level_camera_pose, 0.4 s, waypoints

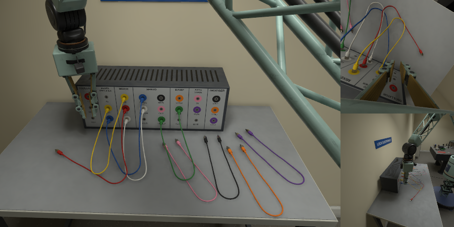R -297 482 753, -1 100 5, -96 0 -27, 22. Base. Camera 619, 0 55 84, 100 0 0
R426620438499600505404500473022 B500500500

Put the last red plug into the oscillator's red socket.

R409632425496600503428500431022
